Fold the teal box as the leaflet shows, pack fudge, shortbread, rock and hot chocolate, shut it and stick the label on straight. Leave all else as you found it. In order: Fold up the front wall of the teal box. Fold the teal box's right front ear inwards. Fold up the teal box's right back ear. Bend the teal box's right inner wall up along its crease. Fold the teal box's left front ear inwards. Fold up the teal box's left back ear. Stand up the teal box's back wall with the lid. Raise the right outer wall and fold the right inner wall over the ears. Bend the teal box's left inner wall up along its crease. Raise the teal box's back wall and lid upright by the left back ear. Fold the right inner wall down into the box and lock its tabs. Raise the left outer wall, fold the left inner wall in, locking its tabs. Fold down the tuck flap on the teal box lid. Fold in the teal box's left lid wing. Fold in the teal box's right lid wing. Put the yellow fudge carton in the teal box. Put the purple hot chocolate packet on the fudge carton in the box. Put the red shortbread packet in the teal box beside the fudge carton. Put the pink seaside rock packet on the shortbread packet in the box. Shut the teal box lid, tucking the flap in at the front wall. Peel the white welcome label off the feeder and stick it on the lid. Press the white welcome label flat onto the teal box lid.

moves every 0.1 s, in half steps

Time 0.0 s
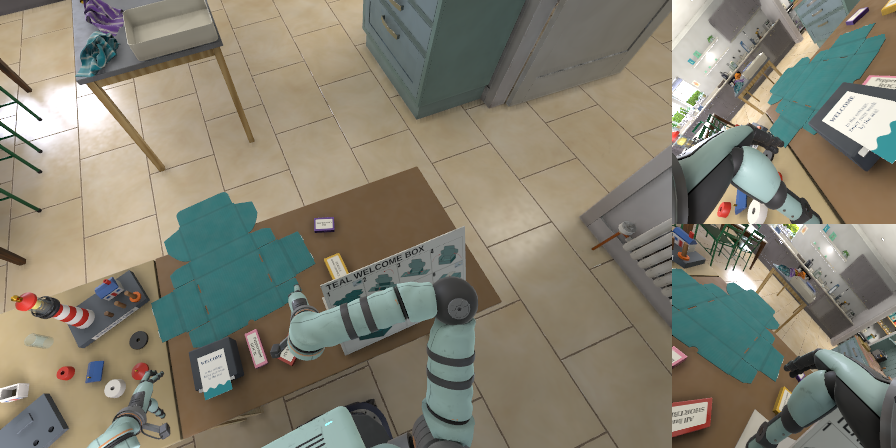C563 R473719298500600500468500595081t513490603i518589604m503590605e554663290 L382741250500600500532500405080t513510603i518411604m503410605e369716159

R503496498 L503496498
R503484498 L512484504
R502462499 L524462513503502500500
R503436500 L539440521504504502500
R504414499 L551426528506504501500
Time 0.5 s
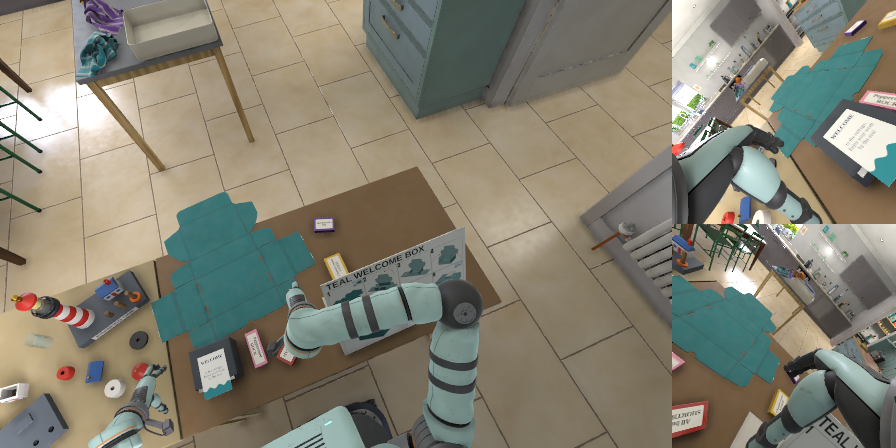C563 R473709299500600500468500595081t513490603i518589604m503590605e555660288 L388732254499600502530502405080t513510603i518411604m503410605e368709163

R520408501501504502500 L557416533507504503500
R544408503503510500500 L559412535507504503500
R575426506506516501500 L560410533506504501500
R605452510508524501500 L560410533507504500500
R624470513510528500500 L561410535508504501500
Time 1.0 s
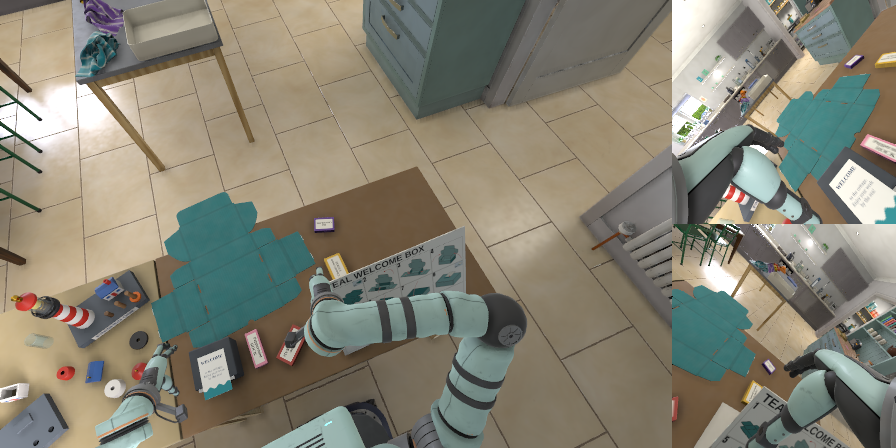C563 R491690301499600505482495598081t513490603i518589604m503590605e569652279 L404709264498600507527508404080t513510603i518411604m503410605e371683175

R627476513510530500500 L561410535507504503500
R624478513510530500500e586526473 L560412533506504501500
R621478512509528499500e579538481 L557414533507504500500
R606480511509526499500e567534480 L550426529506504501500
R582484508506522498500e549524480 L539440521506502501500
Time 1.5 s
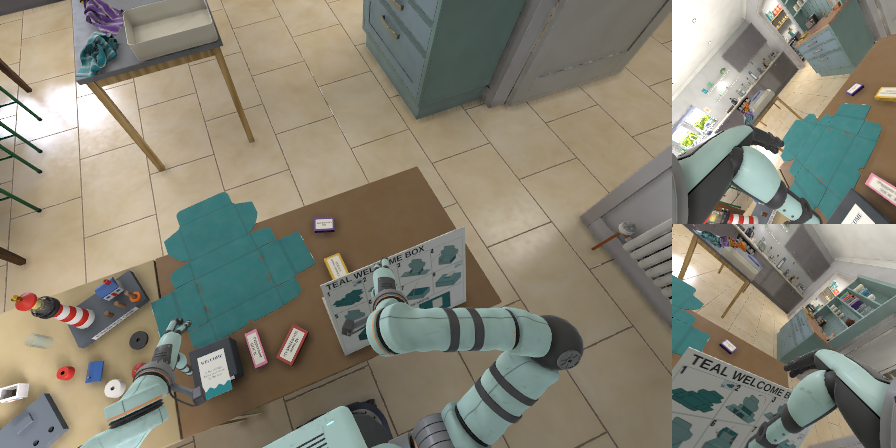C563 R520685304500599512506488599081t513490603i518589604m503590605e592659271 L418689273497599512524512404080t513510603i518411604m503410605e383661183

R549490504503512498500e528516488 L524460513
R519494499e509508499 L508482504
R502498499502502499500e500502503
hold
hold
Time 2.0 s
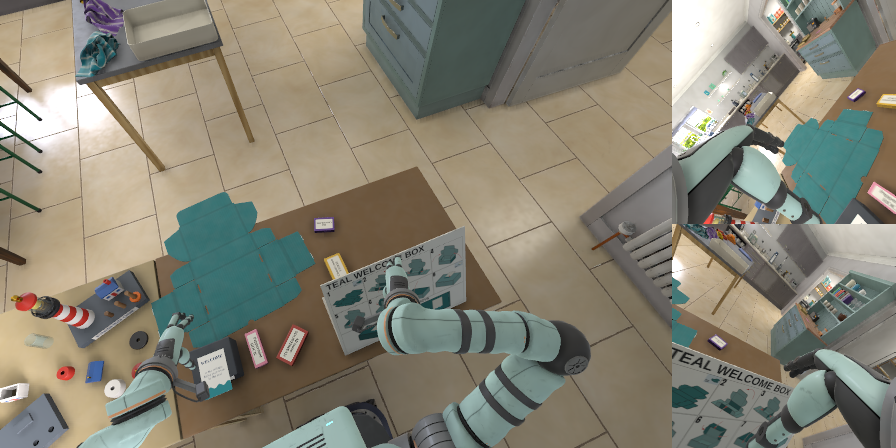C563 R527684305501599514511486598081t513490603i518589604m503590605e596662269 L421684275497599513523514404080t513510603i518411604m503410605e387658185

hold
R502496496 L502496496
R504494495 L501494494
R502494496
hold
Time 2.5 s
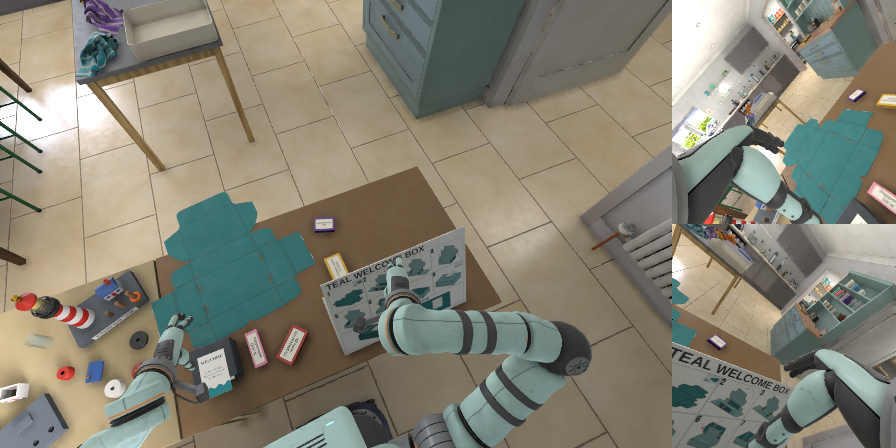C563 R527684304501599514511486598081t513490603i518589604m503590605e597662269 L421683274497599513523514404080t513510603i518411604m503410605e387658185

hold
hold
B500498500
B499493500
B498485501
B497476502
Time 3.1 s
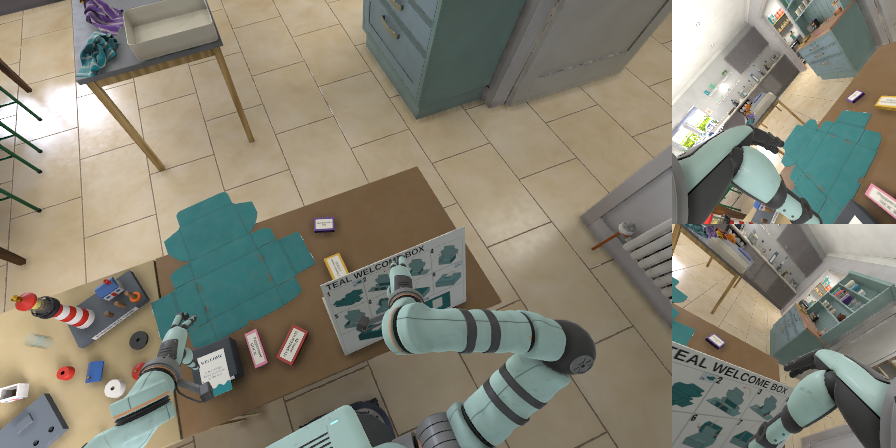C563 R529683305502599514511486598081t513490603i518589604m503590605e600662270 L423684275497599513524514404080t513510603i518411604m503410605e390658185

R512498499 B496468502
B496461502
B495454502
B494448503
B493443503
